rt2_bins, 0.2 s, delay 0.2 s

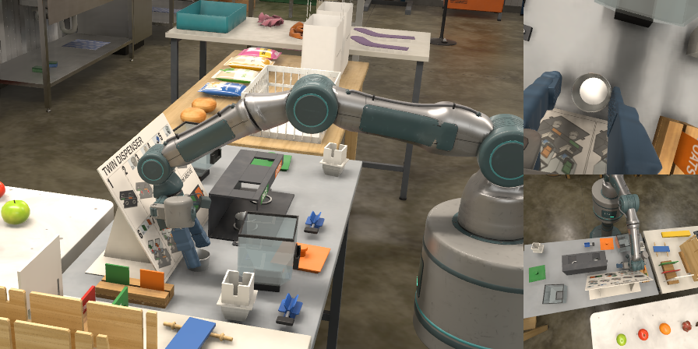R 667 160 29, -34 -6 -94, -17 99 0, 72. Base. Camera -29 1536 888, 34 -86 -38, -92 -38 4

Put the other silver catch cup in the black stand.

0 128 128 128 128 128 128 159 128 128 128
